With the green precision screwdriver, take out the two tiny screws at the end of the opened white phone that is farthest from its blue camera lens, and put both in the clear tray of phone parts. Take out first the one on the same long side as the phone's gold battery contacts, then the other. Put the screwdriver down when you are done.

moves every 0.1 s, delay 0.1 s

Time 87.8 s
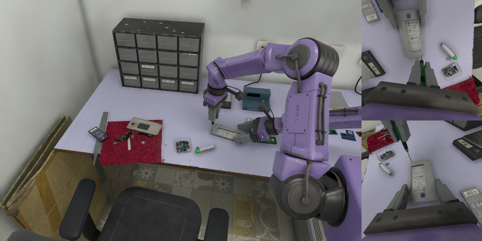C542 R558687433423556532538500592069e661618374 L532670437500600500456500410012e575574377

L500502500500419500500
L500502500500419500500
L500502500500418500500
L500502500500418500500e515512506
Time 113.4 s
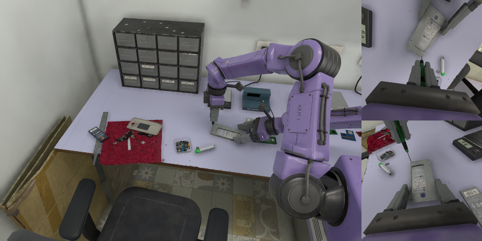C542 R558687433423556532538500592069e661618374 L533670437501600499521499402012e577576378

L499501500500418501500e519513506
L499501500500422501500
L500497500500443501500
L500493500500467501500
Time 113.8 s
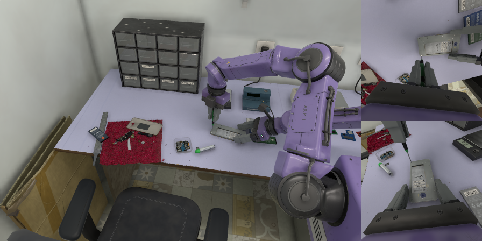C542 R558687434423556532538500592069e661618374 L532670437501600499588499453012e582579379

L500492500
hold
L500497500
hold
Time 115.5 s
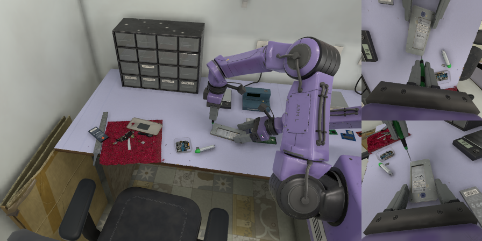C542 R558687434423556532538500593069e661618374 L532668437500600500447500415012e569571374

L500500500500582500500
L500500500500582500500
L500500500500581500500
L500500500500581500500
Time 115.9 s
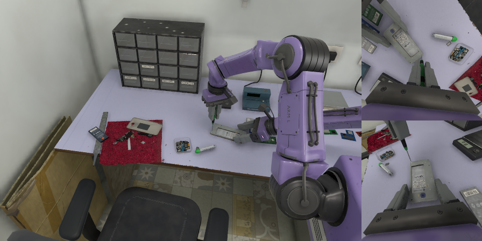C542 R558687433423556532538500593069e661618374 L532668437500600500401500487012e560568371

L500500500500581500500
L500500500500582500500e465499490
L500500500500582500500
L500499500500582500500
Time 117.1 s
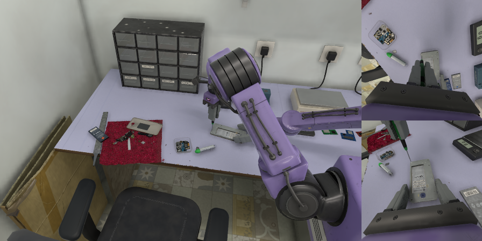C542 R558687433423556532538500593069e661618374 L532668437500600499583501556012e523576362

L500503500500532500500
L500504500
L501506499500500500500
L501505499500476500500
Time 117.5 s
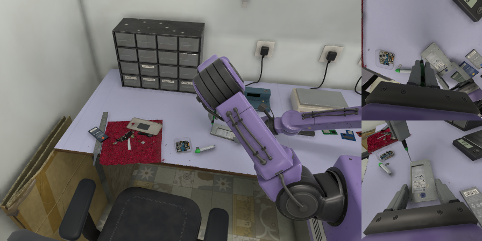C542 R558687434423556532538500592069e661618374 L532669437500600500598501521012e520579362

L500503499500451500500
L500503499500431500500
L500503500500421500500
L500503500500418500500
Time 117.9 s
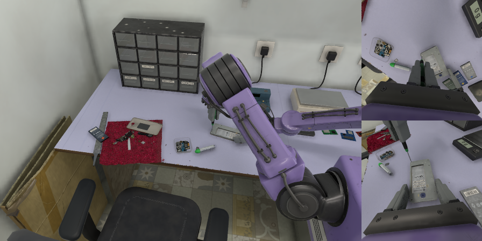C542 R558687433423556532538500592069e661618374 L532670437500600500583500556012e524575363

L500503500500417500500
L500503500500417500500
L500503500500417500500
L500503500499417500500
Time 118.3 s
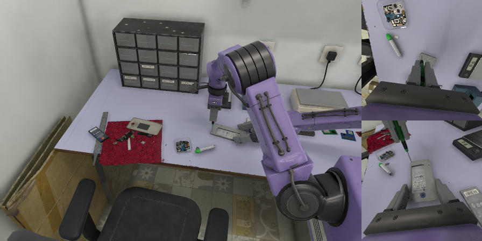C542 R558687433423556532538500592069e661618374 L532670437500600500499500600012e540569367

L500503500499417500500
L500503500499416500500
L500503500499416500500
L500503500499416500500
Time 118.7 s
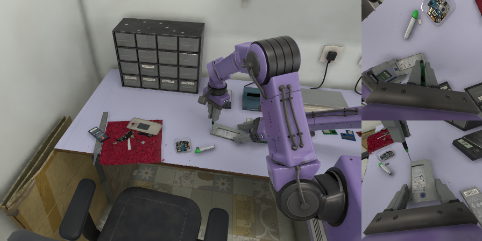C542 R558687433423556532538500592069e661618374 L533670437500600500422500562012e552568370

L500503500500417500500
L500503500500417500500e538508512
L500503500500417500500
L500503500499417500500
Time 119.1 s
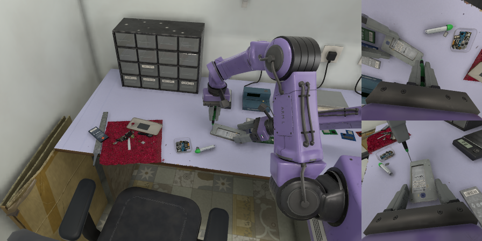C542 R558687433423556532538500592069e661618374 L532670437500600500402500478012e563569373

L500503500499417500500
L500503500499417500500
L500503500500417500500
L500503500500417500500e526514510
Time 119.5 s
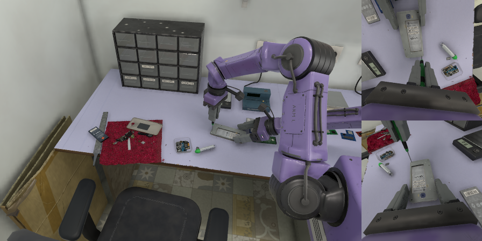C542 R558687433423556532538500592069e661618374 L532669437500600500446500416012e570572375

L500503500500417500500
L500503500499417500500
L500503500499417500500
L500503500499418500500e517514508
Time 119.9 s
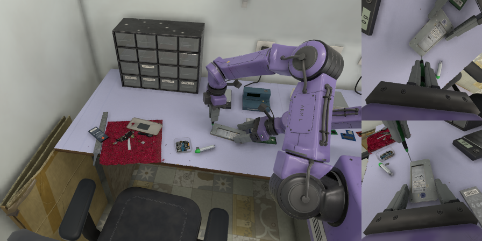C542 R558687433423556532538500592069e661618374 L532669437500600500542500409012e578576378

L500502500500422500500
L500498500500442500500
L500494500500466500500
L500493500
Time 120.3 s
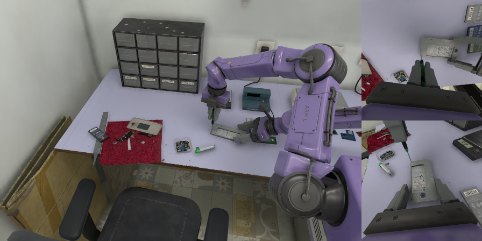C542 R558687433423556532538500592069e661618374 L532669437500600500593500464012e582579379

hold
hold
hold
hold
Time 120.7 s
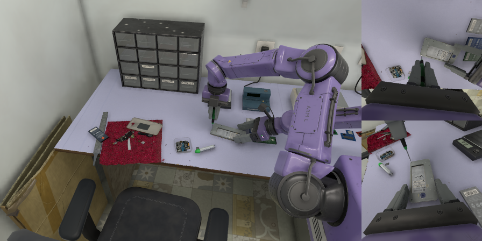C542 R558687434423556532538500592069e661618374 L532668437500600500596500470012e582579379

L500493500
L499486500
L495476496
L489472490500502500500
L477476480499504500500e494488490
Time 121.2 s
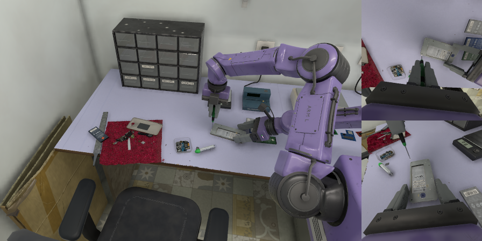C542 R558687434423556532538500593069e661618374 L532663437500600500595500470012e582576377

R500500500500500500515 L466484471500506500500
L458493464499507500500
R500499500 L454498460500508500500
R502494499 L453499458500508501500
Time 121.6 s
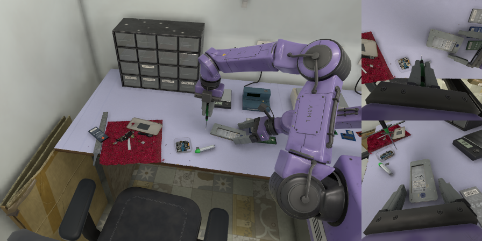C542 R558687434423556532538500593084e661618374 L521658428500600500593500465012e577572374

R503487498 L454500459500508501500
R506477497500500501500 L458505463500507501500
R507471497501501502490 L465510469499506500500
R508468496503502507500 L477515479e485502505
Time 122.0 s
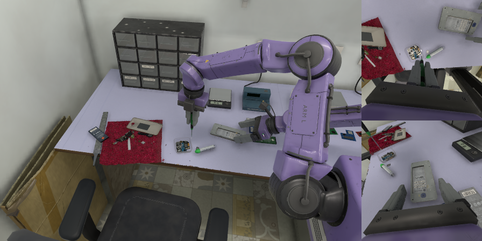C542 R559683433423555532538500593084e664613374 L507659416500600500590500457012e569569373

R508468495506504513488 L488515489
R508470495508505518500e545520513 L496511496
R508473495510506520490e547535512
R507474495510506521500
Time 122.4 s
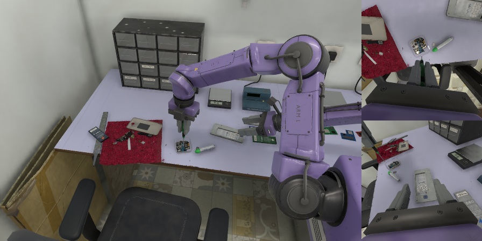C542 R561674431418543538542499591053e676615377 L502663412500600499589499454012e567571374

R506475494511506522490
R506476495511506522500
R507478496511506522494
R507480497509506519500
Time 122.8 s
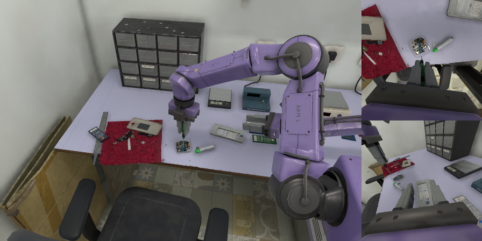C542 R563666429414519547548499588037e687633377 L502663412500600499589500455012e567571374

R507484497508505516500
hold
R502496499503502506500
R501499500
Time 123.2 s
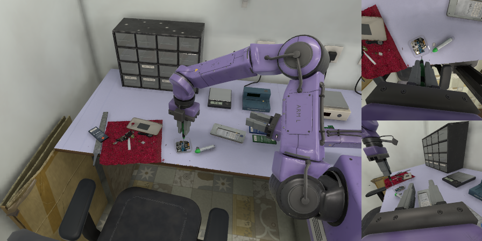C542 R565661429415502552552500585037e690647374 L502663412500600499589500455012e567571374

hold
hold
hold
L500505499
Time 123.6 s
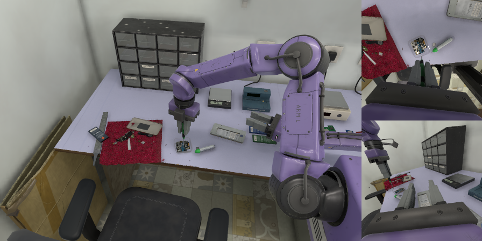C542 R565661429415500553553500585037e690648374 L502663412500600499589500455012e567571374

R500500500 L501509499
L501512499
L501511500
L500509500
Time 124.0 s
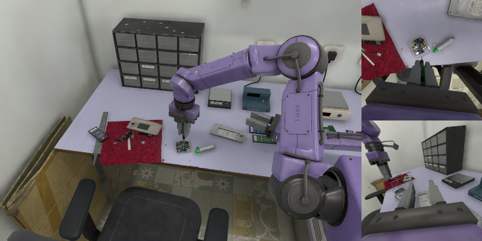C542 R565661429415500553553500585037e690648374 L503666412500600499589500455012e567571375

L500507499
L501505498
L501503497
L501501496
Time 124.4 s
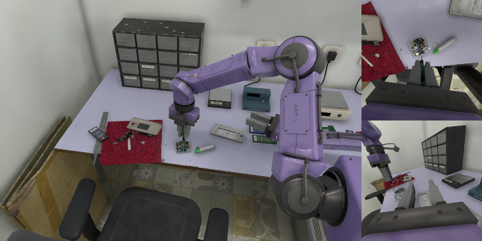C542 R565661429415500553553500585037e690648374 L503668411500600499589500455012e566572376

L501499496
L500499496
L500499496
L500500496
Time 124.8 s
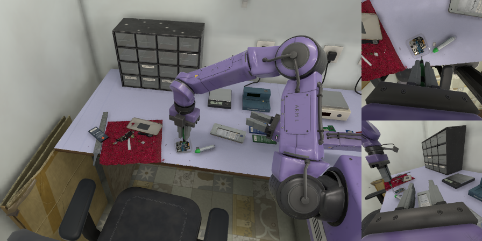C542 R565661429415500553553500585037e690648374 L503668410500600500589500455012e567571375

L501499496
hold
L501499497
L501499497
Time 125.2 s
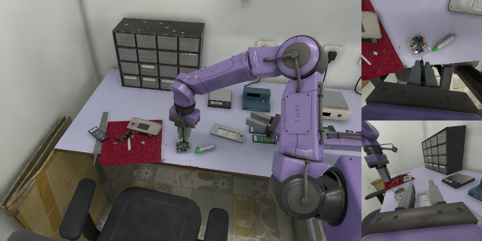C542 R565661429415500553553500585037e690648374 L503668409500600500589500455012e567571375

L501499496
hold
L500499497
L500499497
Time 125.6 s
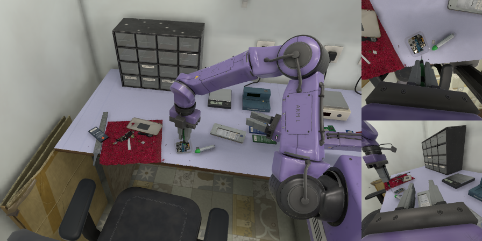C542 R565661429415500553553500585037e690648374 L503668408500600500589500455012e567571374

L500499497
L501499496
L501498496
L501496496
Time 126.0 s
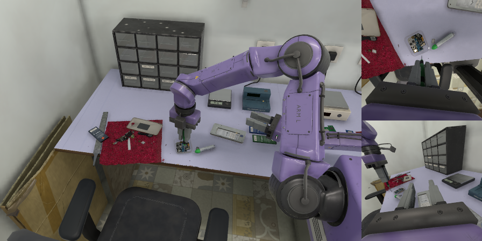C542 R565661429415500553553500585037e690648374 L503668407500600500589500455012e567570374

L500493497
L500493498
hold
hold
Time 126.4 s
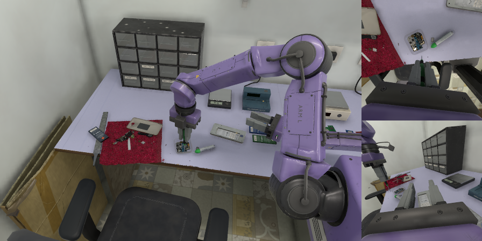C542 R565661429415500553553500585037e690648374 L503666406500600500589500455012e568569373

hold
hold
L500495500500522500500
L501490500500544500500e495490488
L503484501500563500500e493485481
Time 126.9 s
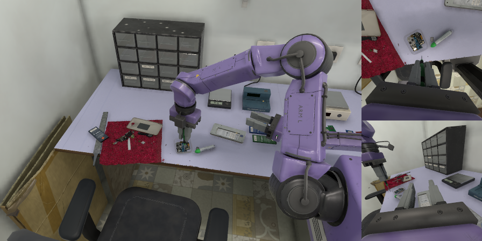C542 R565661429415500553553500585037e690648374 L503665406500600500580500440012e567568371

L506481503500570500500e493484477
L511479506500572500500e493483475
L516480510500572500500e494484475
L524485514500572499500e495486477
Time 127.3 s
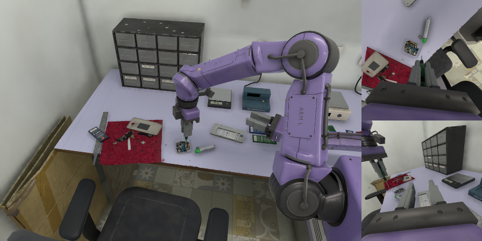C542 R565661429415500553553500585037e690648374 L506659408500600500516500401012e565563364

L531491518500572499500
L536495521500572499500
L538497523500572500500
L539498524500572500500
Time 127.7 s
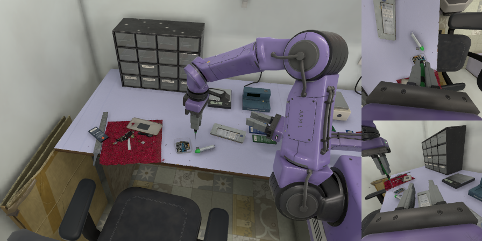C542 R565661429415500553553500585037e690648374 L516656414500600500442500419012e563560358

L539498524500572500500
L539499524500572500500
L539499523500572499500
L539499523500572499500
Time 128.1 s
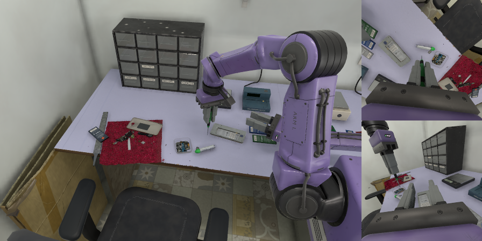C542 R565661429415500553553500585037e690648374 L529656421500600500401499484012e559559355

L539499523500572499500
L539498524500572500500
L539498524500572500500
L537498523500572500500
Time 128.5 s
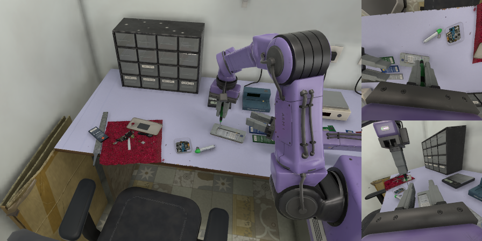C542 R565661429415500553553500585037e690648374 L539656427500600499414500551012e553559356

L534499520500572499500
L529499518500571499500
L524499515501568499500
L516499510501550499500
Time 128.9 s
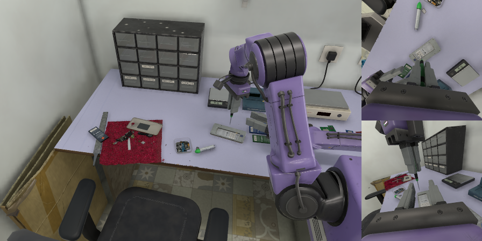C542 R565661429415500553553500585037e690648374 L551655434500600499484501599012e544563360

hold
hold
hold
hold
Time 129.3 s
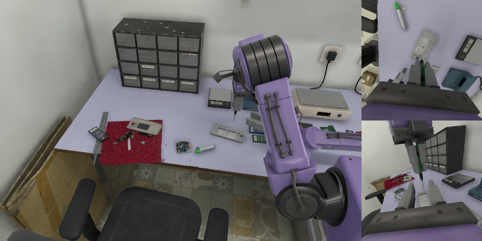C542 R565661429415500553553500585037e690648374 L553655436500600500509500600012e541565360

hold
R496500502
R490500505
R483500509
R478500512
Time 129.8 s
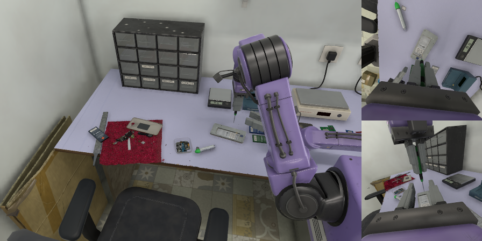C542 R562661430415500553553500585037e688648374 L553655436500600500509500600012e541565360

R475500514
R474499515
R477500513
R481500510
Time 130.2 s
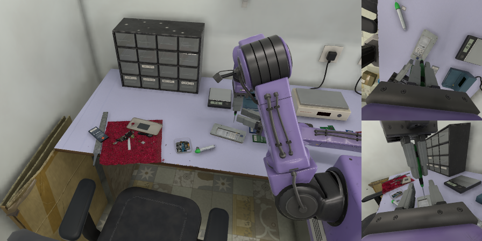C542 R554661435415500553553500585037e678650373 L553655436500600500509500600012e541565360

R489500507
L501500500
hold
hold
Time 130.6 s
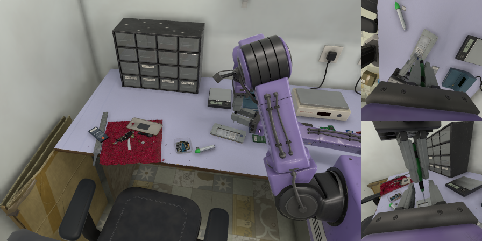C542 R552661436415500553553500585037e674651372 L553655436500600500509500600012e541565360

hold
R500500500500500500464
hold
hold
hold
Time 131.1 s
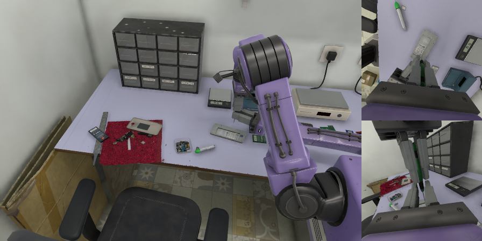C542 R552661437415500553553500585008e674651372 L553655436500600500509500600012e541565361

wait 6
L500500500500500500517
hold
hold
hold
